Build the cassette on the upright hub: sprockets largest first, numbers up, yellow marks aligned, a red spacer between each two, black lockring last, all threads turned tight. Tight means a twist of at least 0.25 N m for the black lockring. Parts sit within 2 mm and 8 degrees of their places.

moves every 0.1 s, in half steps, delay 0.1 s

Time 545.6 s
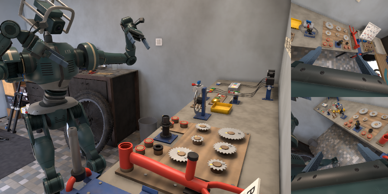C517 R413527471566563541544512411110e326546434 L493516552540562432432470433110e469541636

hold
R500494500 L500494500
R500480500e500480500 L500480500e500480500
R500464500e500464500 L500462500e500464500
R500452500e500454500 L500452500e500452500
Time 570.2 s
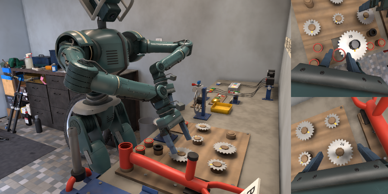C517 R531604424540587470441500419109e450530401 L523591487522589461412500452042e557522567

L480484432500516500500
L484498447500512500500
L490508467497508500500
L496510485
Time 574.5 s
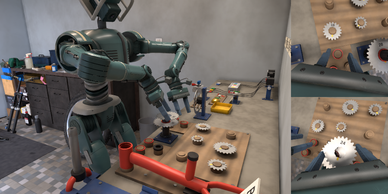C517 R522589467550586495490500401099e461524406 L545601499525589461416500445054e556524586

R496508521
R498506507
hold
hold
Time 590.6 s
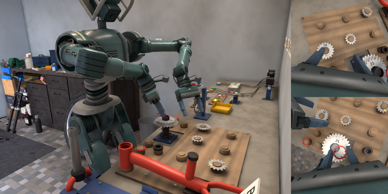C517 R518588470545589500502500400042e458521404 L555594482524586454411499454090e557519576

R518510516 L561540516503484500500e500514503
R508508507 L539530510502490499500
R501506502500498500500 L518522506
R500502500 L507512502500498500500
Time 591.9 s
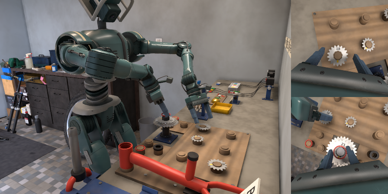C517 R522591473545589501503500400042e464522408 L567606486528586458417500444090e557525576

R500510500 L500532503
R500510500 L498520501
R500514500 L499510498
R500516500
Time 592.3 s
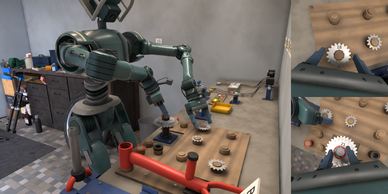C517 R521593473545589501503500400042e464524408 L567612486527586458416500445090e557529575

R500512500 L500502500
R500508500
R500506500
hold
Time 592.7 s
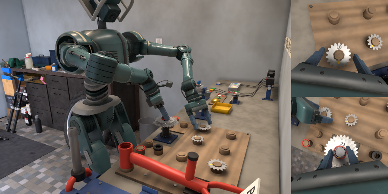C517 R521595473545589501503500400042e464525408 L567613486527586458416500445090e557530575

hold
hold
R500500500500500500510 L500500500502500499479
R500500500500500500509
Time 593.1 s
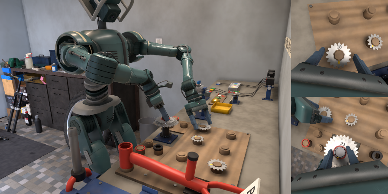C517 R521596473545589501503500400042e464526408 L567613486527586458416500445090e557530575

hold
hold
hold
hold
R498490497500502500500 L497490500
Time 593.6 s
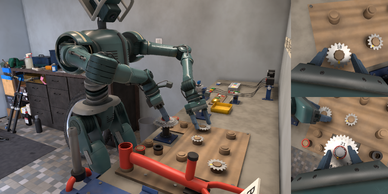C517 R521596473545589501503500400051e464526408 L567613486528586458416501445075e557529575

R493472491500504500500 L494472499
R475464471500512500500 L481450495498498501500e503472500
R450470443500522500500 L459432486498494501500e503468495
R434488422500528500503 L437432481500490500500e504472482
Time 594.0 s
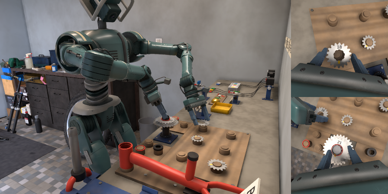C517 R518590469545589498497500400051e462523406 L564606485528586458417500444075e557526575

R428508414500532500500 L420438476500488500500
R429524416501532502500e402506465 L413450474500486500500
R429534416500532503500e402506472 L408458473500486500500
R434542422498528501500 L404466471500486500500
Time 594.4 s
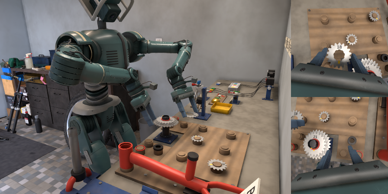C517 R505592453543590490477500403054e442523397 L549594481531586460422500438075e557522569

R443548433500526500500 L399474472501486502500
R459542451500518500500 L406484474501486502500
R476534473500510500500 L416492477500486500500
R490524487500506500500 L436500484500490500500e479512435
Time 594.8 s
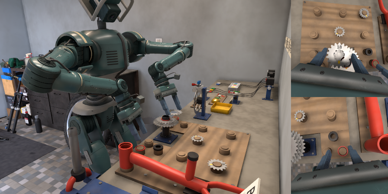C517 R492602438540590482459500409054e425526395 L527588475536586465430500429075e555523553

L460508488500494500500e487504457
R500502500 L481510495e491508479
L492506499e497506492
hold
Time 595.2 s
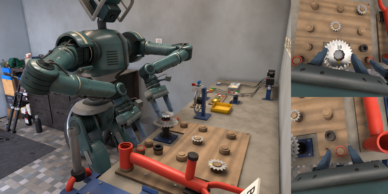C517 R491604438540590481457500410054e423528395 L519589473538586466433501426075e552526542

L500502500
hold
hold
hold
R500512500 L503504500500498500500
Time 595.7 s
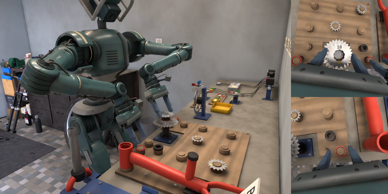C517 R491604438540590481457500410054e423528395 L519590473538586466432500426075e552526542

R503526500 L504508502
R501536502498498501500 L504510502
R501536502 L503510500
R500530500e512510503 L500510500
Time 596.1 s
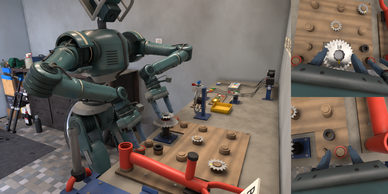C517 R491608438540590481458500409054e424530395 L520591473538586466433500426075e552526542

R502520499 L500510500
L500512500
R500504500 L500512500
L500510500
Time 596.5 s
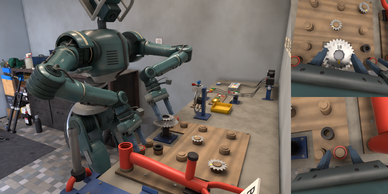C517 R491613438540590481458499409054e426532396 L520594473538586466433500426075e552528542

L500508500
hold
hold
L500502500
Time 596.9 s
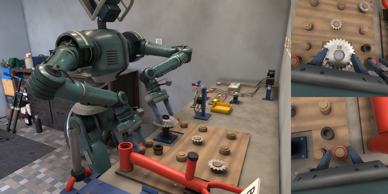C517 R491613438540590481458499409054e426532396 L520595473538586466433500426075e552529542

hold
R500500500500500500484 L500502500501500502510
hold
hold
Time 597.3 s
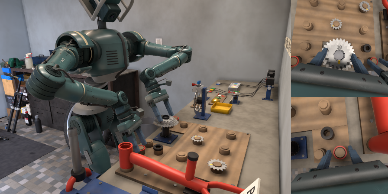C517 R491613438540590481458499409048e426532396 L520595473538586467433500426080e552529542

hold
R500496500 L501498502
R501482502 L503482508
R506464508500498500495 L508466519500500500491
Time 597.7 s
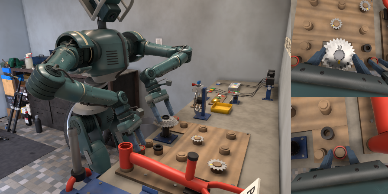C517 R491612438540590481458499409042e426532396 L520595474537587467433500426085e552529543

R518444524500492500500 L518466549501500502500
R532432538500486500500 L533476581502502503485e526472589
R545434554500480500500e561468503 L541496598502502503500e525480613
R552444563500476500500 L540516603502502503493e515490620
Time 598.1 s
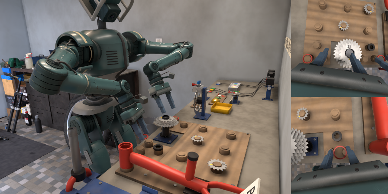C517 R496600444541590484465500406042e429528395 L525588486536587467432500426068e556524553

R557456567500474500500 L538532600502502503500e502502620
R560462570501472502500 L538540597505502503495e495506623
R562470573500472500500 L535544587e486508605
R562478573500472500500 L528548572504502502500e484508586
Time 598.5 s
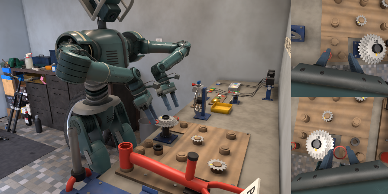C517 R507592456543590491481500402042e446522399 L532594504533589468432500427056e557523579

R557486567502476499500 L519540546
R546494555502480499500 L508530524
R532504538502484499500 L502518509
R518510524500490500500 L501506502
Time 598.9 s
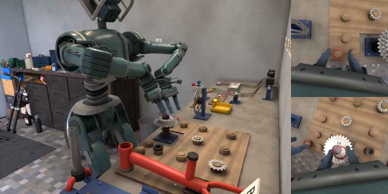C517 R520589471544590500500500400042e461521406 L536603515532590469431500428056e554526592

R507508509
hold
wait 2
R500500500
hold
